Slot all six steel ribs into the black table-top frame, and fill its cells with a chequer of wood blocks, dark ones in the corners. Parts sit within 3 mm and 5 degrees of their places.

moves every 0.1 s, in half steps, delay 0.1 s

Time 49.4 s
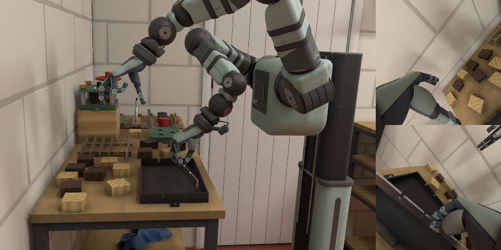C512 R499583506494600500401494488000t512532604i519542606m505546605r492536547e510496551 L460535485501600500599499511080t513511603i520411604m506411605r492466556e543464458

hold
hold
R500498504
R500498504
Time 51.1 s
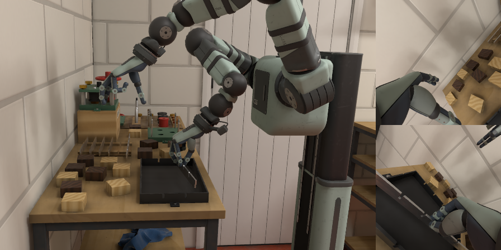C512 R499583506494600500401494491000t512532604i519543606m505546605r492536547e510497551 L460535485501600500599499511080t513511603i520411604m506411605r492466556e543464458

hold
hold
hold
hold
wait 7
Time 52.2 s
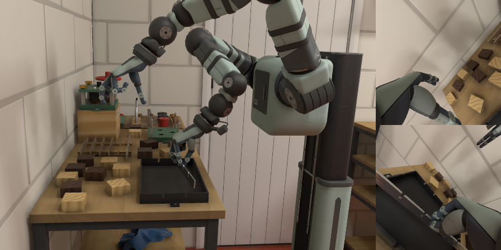C512 R499583506494600500401494491000t512532604i520543606m505546605r492536547e510497551 L460535485501600500599499511080t513511603i520411604m506411605r492466556e543464458

hold
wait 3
Rt504513496i499497498m499494497
hold
hold
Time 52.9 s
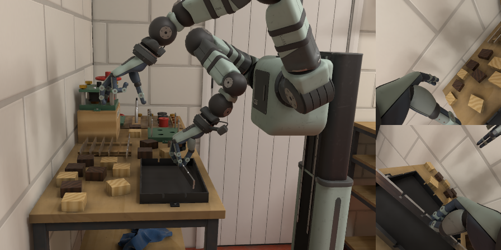C512 R499583506494600500401494491000t513532604i519543606m505546605r492536547e510497551 L460535485501600500599499511080t513511603i520411604m506411605r492466556e543464458

hold
hold
Rt504512496i499496498m500496498
hold
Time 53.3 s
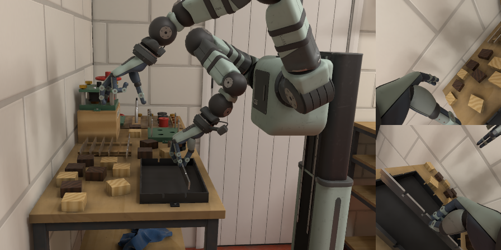C512 R499583506494600500401494491000t513532605i519543606m505545605r492536547e510497551 L460535485501600500599499511080t513511603i520411604m506411605r492466556e543464458

hold
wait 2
R502498504
R501498510 B500503500
R501498516 B500506500
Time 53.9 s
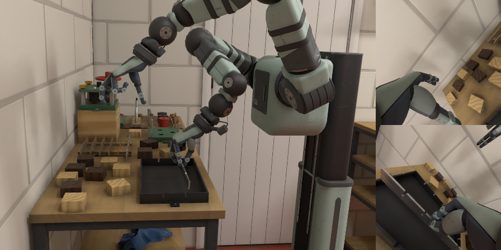C512 R499583507494600500401494491000t513532605i519543606m505545605r492536547e510497551 L460535485501600500599499511080t513511603i520411604m506411605r492466556e543464458

R499498518t502512496i500496498 B500509500
R499498520 B500511500
R499498524 B500513500
R500496530 B500514500
